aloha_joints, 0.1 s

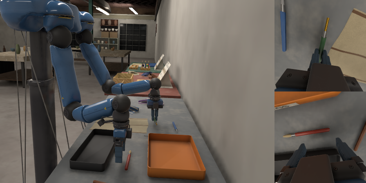R joints 34 9 106 0 -115 -34, 411 -438 857, 0 0 -100, 0 -100 0, 94. L joints -17 25 81 -1 -105 -65, 567 71 847, 3 1 -100, -99 -13 -3, 12. Torso joints 668. Base. Camera 517 -1359 1342, -4 97 -22, 100 5 4
[-0.296, 0.435, 1.413, -0.015, -1.824, -1.143, 0.13, 0.593, 0.163, 1.842, 0.000, -2.005, -0.593, 1.00, 0.668, 0.000, 0.000, 0.000]

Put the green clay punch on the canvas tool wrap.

[-0.329, 0.322, 1.603, -0.027, -1.864, -1.167, 0.09, 0.592, 0.162, 1.843, 0.000, -2.005, -0.592, 1.00, 0.668, 0.000, 0.000, 0.000]
